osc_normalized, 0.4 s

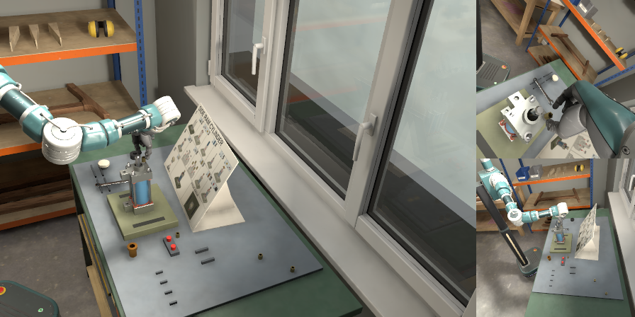R 342 -517 1024, 0 0 -100, 32 95 0, 12, tips 15 27 125, 15 66 126, 7 43 74, -10 40 66, -21 40 59. Base. Camera -777 -1297 1920, 77 30 -56, 40 -91 6

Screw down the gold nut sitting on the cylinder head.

[0.001, -0.003, -0.088, 0.002, 0.003, -0.013, 0.74, 0.000, 0.000, 0.000, 0.000, 0.000, 0.000, 0.000, 0.000, 0.000, 0.000, 0.000, 0.000, 0.000, 0.000, 0.000, 0.000, 0.000, 0.000]
